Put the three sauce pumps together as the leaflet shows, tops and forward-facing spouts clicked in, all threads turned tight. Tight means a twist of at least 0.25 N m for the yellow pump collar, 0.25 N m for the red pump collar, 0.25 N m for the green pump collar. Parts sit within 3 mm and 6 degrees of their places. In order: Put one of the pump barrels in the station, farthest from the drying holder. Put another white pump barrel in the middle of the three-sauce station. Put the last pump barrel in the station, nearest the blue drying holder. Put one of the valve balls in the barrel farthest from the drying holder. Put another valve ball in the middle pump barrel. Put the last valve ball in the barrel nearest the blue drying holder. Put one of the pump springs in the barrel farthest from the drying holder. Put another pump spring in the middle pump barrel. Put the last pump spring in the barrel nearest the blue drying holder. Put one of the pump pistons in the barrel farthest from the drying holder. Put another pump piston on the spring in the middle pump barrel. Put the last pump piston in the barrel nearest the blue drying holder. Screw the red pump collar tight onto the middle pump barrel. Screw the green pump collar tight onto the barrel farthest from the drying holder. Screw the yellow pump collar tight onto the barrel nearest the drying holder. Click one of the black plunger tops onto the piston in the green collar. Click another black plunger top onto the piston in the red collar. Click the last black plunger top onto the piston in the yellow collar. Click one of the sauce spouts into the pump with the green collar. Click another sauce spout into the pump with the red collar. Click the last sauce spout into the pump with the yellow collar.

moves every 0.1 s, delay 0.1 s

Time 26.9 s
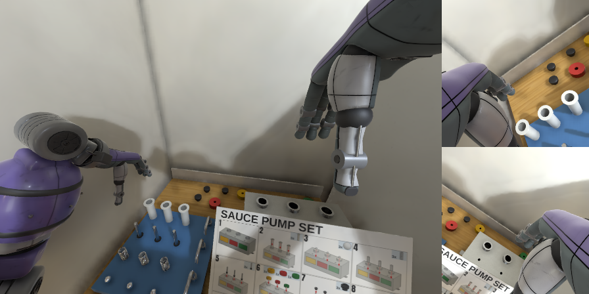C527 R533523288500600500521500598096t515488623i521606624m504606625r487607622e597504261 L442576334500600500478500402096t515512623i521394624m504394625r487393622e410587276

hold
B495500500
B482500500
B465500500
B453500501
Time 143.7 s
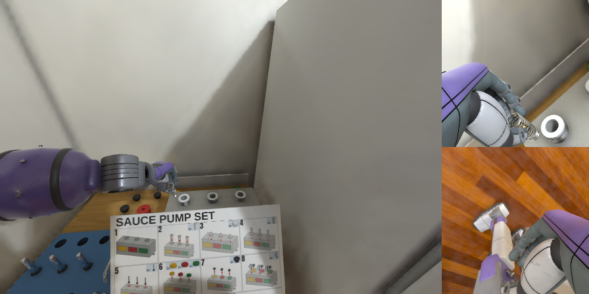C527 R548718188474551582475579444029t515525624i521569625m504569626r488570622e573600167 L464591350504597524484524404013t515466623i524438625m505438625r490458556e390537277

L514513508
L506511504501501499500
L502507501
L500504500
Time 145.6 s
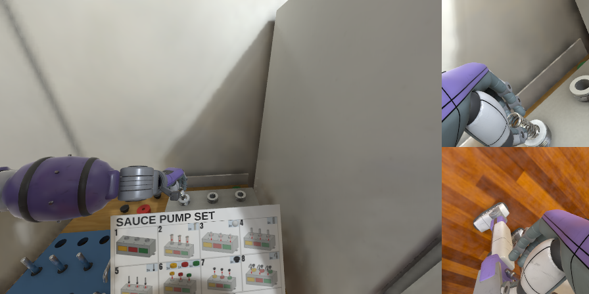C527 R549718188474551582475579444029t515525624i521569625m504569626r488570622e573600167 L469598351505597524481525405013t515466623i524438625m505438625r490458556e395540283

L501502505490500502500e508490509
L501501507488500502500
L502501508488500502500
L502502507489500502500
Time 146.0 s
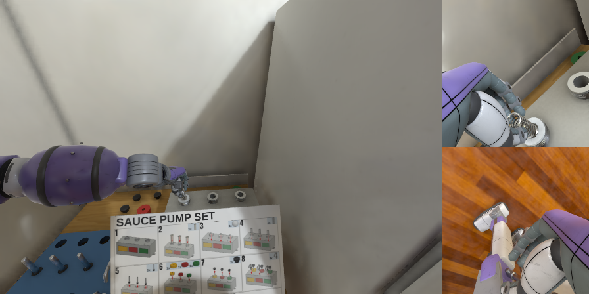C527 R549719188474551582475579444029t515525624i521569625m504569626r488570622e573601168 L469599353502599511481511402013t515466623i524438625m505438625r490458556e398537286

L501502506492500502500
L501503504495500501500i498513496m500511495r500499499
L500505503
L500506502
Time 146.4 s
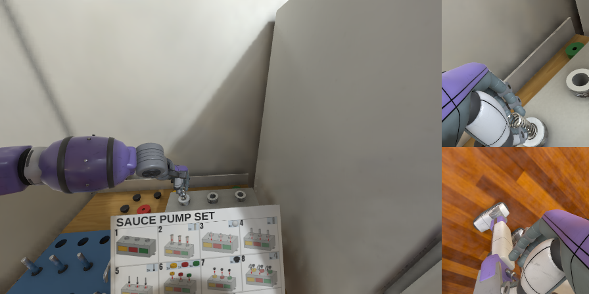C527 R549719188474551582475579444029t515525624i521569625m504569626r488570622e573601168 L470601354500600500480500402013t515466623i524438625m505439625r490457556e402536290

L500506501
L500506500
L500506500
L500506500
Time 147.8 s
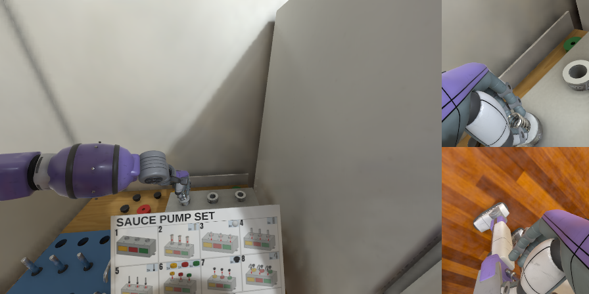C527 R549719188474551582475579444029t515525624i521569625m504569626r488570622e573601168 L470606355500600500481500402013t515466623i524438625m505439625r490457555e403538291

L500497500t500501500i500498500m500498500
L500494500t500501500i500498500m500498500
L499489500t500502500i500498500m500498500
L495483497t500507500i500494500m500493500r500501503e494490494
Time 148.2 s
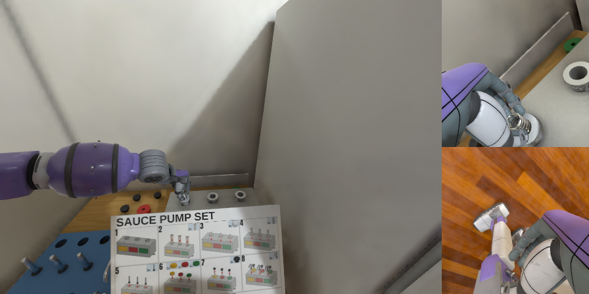C527 R549719188474551582475579444029t515525624i521569625m504569626r488570622e573601168 L470605355500600500480500402018t515469624i524436625m505436625r490457555e403538291

L489480493499500500500t500509500i500492500m500492500r500501505
L477485486i500494500r500501505
L466494480m501497500r500501505
L458504475r500501505
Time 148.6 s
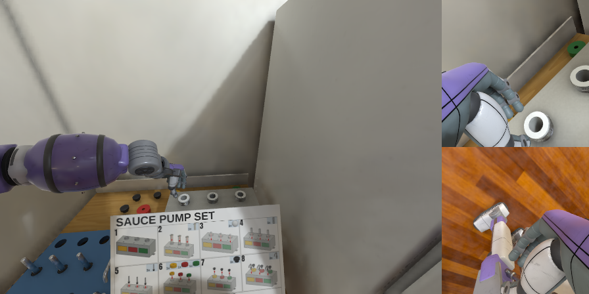C527 R548719188474551582475579444029t515525624i521569625m504569626r488570622e573600167 L465598352500600500480500402033t515477624i524429625m506429625r490458560e398535286

L455509473r500501504
L455512472r500501503
L455513472
L454514472t500501500
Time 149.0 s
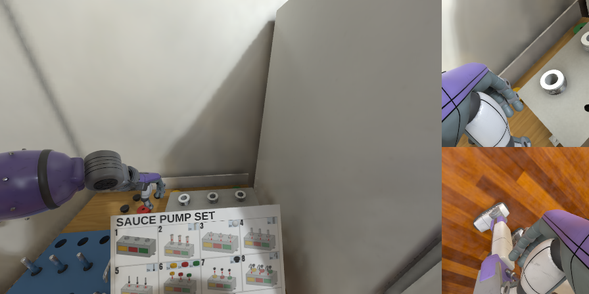C527 R549719188474551582475579444029t515525624i521569625m504569626r488570622e573600167 L447600342500600500481500402035t515478624i524428625m506428625r490459565e385539269

L455513473t500501500
L455513473t500500501
L455514473t500500501e492509449
L455515473e496510453
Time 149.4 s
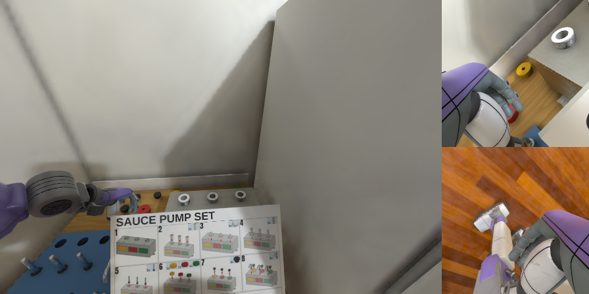C527 R549719188474551582475579444029t515525624i521569625m504569626r488570622e573600167 L427606330500600500480500402036t515479624i524428625m506428625r490460566e377543247

L457517474e498507456
L457522474e501504462
L461526477e502502471
L469530481
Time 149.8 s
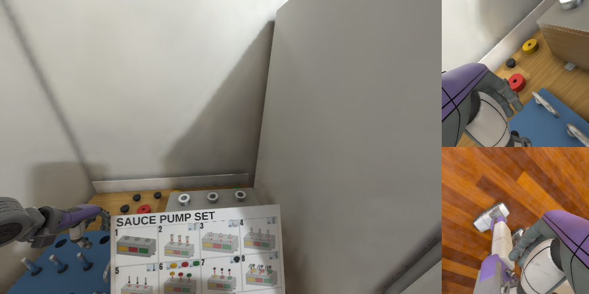C527 R549719188474550582475579444029t515525624i521569625m504569626r488570622e573601168 L409614320500600500480500402036t515479625i524428625m506428625r490460566e376547229

L477533486
L487529493
L494526496
L499518499
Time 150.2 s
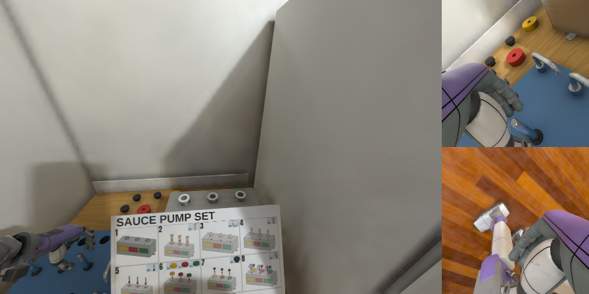C527 R549719188474551582475579444029t515525624i521569625m504569626r488570622e573601168 L398626314500600500480500402036t515479625i524428625m506428625r490460566e376546225

L500511500
L500505500
hold
hold
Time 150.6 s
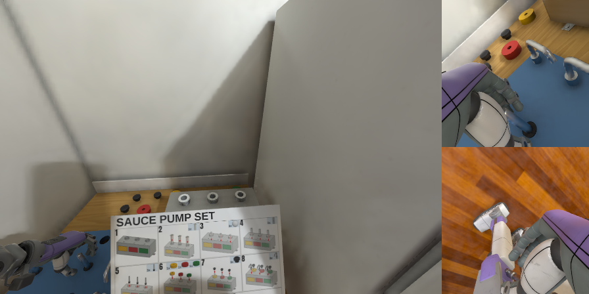C527 R549719188474551582475579444029t515525624i521569625m504569626r488570622e573601168 L398632313500600500481500402036t515479625i524428625m506428625r490460566e376547228

Lt500497500i500502500m500502500
Lt500494500i500504500m500504500
hold
Lt500495500i500504500m500504500
Lt500495500i500504500m500504500
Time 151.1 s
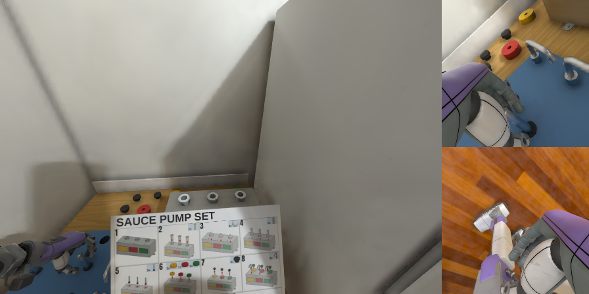C527 R549719188474551582475579444029t515525624i521569625m504569626r488570622e573601168 L398632314500600500481500402027t515473625i524432625m506431625r490460566e376547228

Lt500495500i500504500m500504500
Lt500496500i500504500m500504500
Lt500495500i500504500m500504500
Lt500495500i500505500m500504500
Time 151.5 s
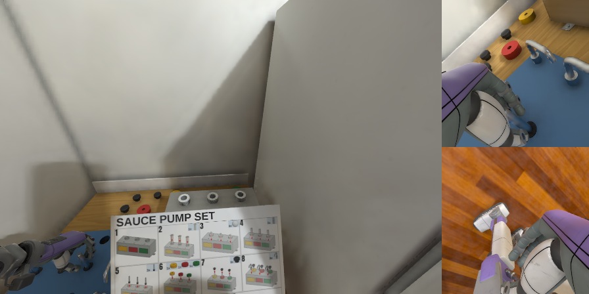C527 R549719188474551582475579444029t515525624i521569625m504569626r488570622e573601168 L398632314500600500481500402016t515468625i524437625m506436625r490460566e376547228

Lt500495500i500505500m500504500
Lt500495500i500505500m500504500
Lt500495500i500505500m500504500
Lt500500499i499500500m500504501
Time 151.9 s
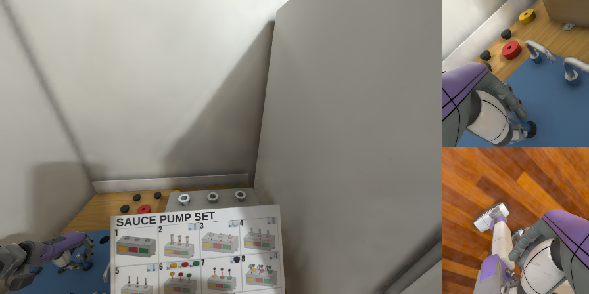C527 R549719188474551582475579444029t515525624i521569625m504569626r488570622e573601168 L398632314500600500481500402006t515463625i524442626m506441625r490460566e376547228

Lt500498499i499502499m500501500
Lt501493498i499504499m500501499
Lt501488497i499506499m500502498r500500497
Lt501490498i499505499
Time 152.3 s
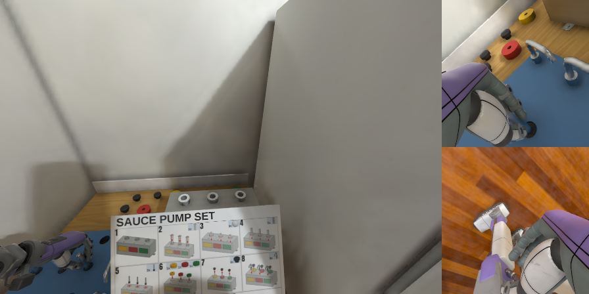C527 R549719188474551582475579444029t515525624i521569625m504569626r488570622e573601168 L398632314500600500481500402004t515462625i524442626m506442625r490460566e376547228

L500495500t501492498r500500497e501503496
L500488501r500500497
L502475502t501492497i499506498m499504498
L504464503r500500497
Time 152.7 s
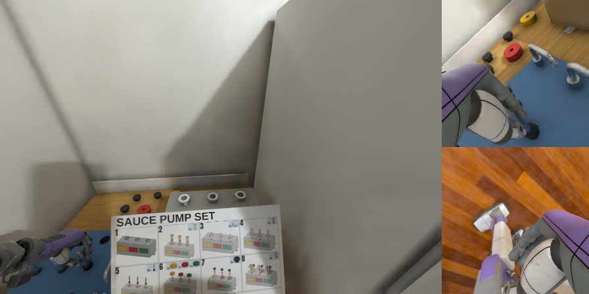C527 R549719188474551582475579444029t515525624i521569625m504569626r488570622e573601168 L398629314500600500481500402004t515461625i524442626m507442625r490460561e376547226

L510457511502500500500t501491497r500499497e501499494
L518457519503500500500e501501505
L529462526503500499500t501490497i498507498r500499498e498501518
L537470529503500499500i498507497r500499498e498499529
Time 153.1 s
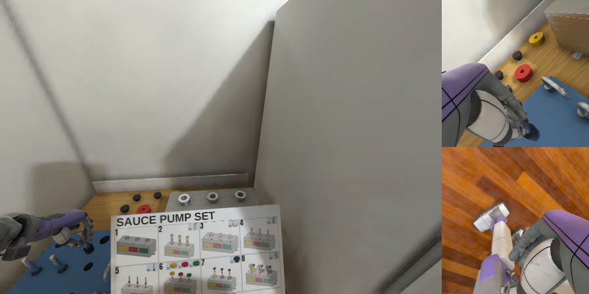C527 R549719188474550582475579444029t515525624i521569625m504569626r488570622e573601168 L404611319500600503481503402002t514460624i524443626m506443624r490459558e377546224

L543477529504500500500
L546481528505500500500t502491497r500499499
L548484525504500499500
L550485524504501499500
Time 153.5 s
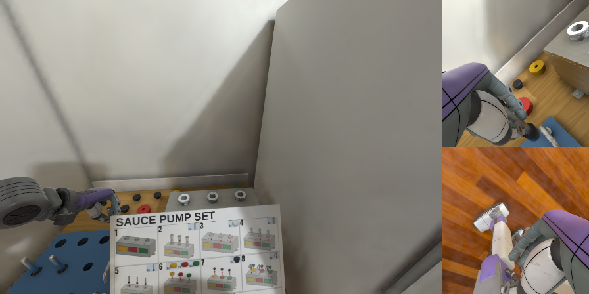C527 R549718188474551582475579444029t515525624i521569625m504569626r488570622e573600167 L422602331501600508481508402002t514460624i524443625m506443624r490458556e376545238

L550486521504501499500
L552486520504500499500
L552487518503500499500
L553487517503500499500e521487550
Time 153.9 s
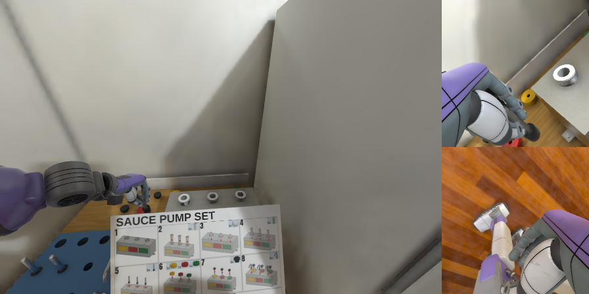C527 R549718188474551582475579444029t515525624i521569625m504569626r488570622e573600167 L444596339503599513480513403002t514460624i524443625m506443624r490457556e380541257

L552488515503500500500e524485548
L553487515503500500500
L555488514503500499500
L555488513503500499500
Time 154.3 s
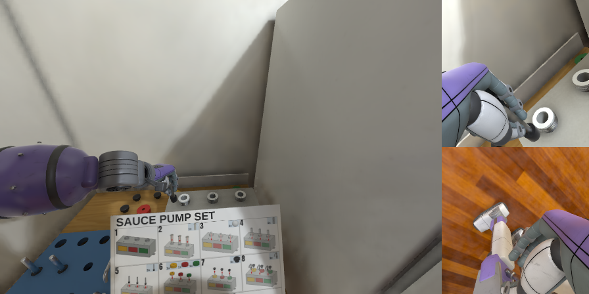C527 R549719188474551582475579444029t515525624i521569625m504569626r488570622e573600167 L466591345503599517481517403002t514460624i524443625m506443624r490457556e390536277

L555490512503500499500e541489541
L555490512503500500500t504491497
L555491512503500500500
L555493511
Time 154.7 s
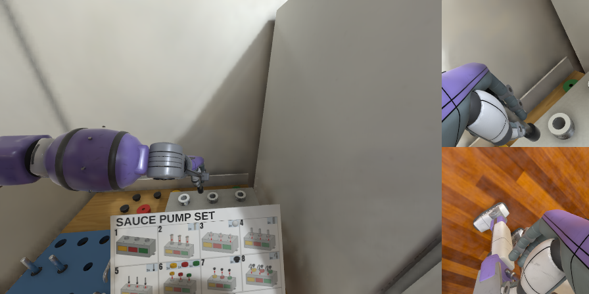C527 R549718188474551582475579444029t515525624i521569625m504569626r488570622e573600167 L489586350504598521481521404002t514460624i524443626m506443624r490457556e407532294

L555497510502500499500e549497526
L555500509503500499500e550497522
L549506508
L544513506502501500500
